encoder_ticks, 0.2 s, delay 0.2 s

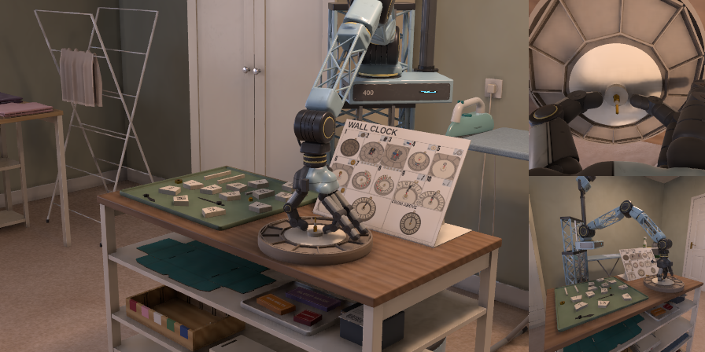R joints 14 65 -17 73 25 44 -95, 810 -319 42, 2 2 -100, 55 83 3, 42, tips 0 -34 158, 30 121 160, 0 31 160, -30 124 158. Torso joints 627. Base. Camera 2711 -592 708, -96 7 -26, 7 100 0
2203,2789,1853,2884,2328,2552,962,42,0,-34,158,30,121,160,0,31,160,-30,124,158,627,0,0,2048

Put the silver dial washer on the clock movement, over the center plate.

2200,2751,1849,2898,2315,2575,969,42,0,-35,158,30,125,157,0,31,160,-30,124,157,627,0,0,2048
